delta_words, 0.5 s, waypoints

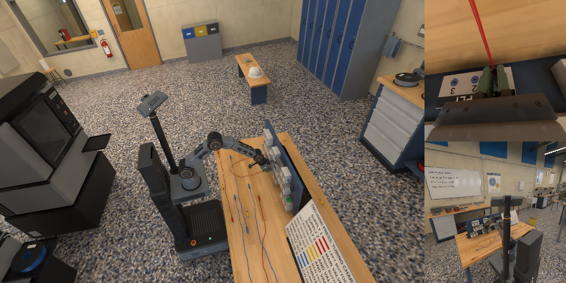R 230 1261 1067, 40 92 4, -10 0 99, 12. Base. Camera 1327, -10 65 75, 99 15 0

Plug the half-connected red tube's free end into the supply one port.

R left 4 down 1 near 1 tipaway 0 open 15 B500500500
